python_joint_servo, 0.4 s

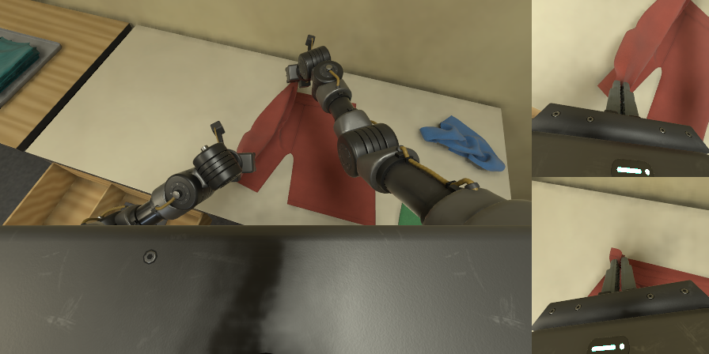R joints 46 -5 -15 45 -5 -54 12, 785 -114 257, 59 10 -80, 17 -99 0, 6. L joints 17 17 -56 128 4 -101 57, 417 73 300, 52 -10 -85, -1 -99 11, 4. Torso joints 825. Base. Head 0 66. Camera 110 0 876, 41 0 -91, 0 -100 0
right.servo_j([0.806, -0.094, -0.263, 0.783, -0.092, -0.937, 0.215])
right.gripper.move(0.006)
left.servo_j([0.300, 0.305, -0.983, 2.241, 0.063, -1.769, 0.996])
left.gripper.move(0.004)
torso.move(0.825)
base.move(0.000, 0.000, 0.000)
head.move(0.000, 1.151)

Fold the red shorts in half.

right.servo_j([0.735, -0.033, -0.207, 0.973, -0.129, -1.079, 0.223])
right.gripper.move(0.007)
left.servo_j([0.353, 0.203, -1.073, 2.216, 0.007, -1.825, 1.131])
left.gripper.move(0.000)
base.move(0.000, 0.000, -0.001)
head.move(0.001, 1.150)
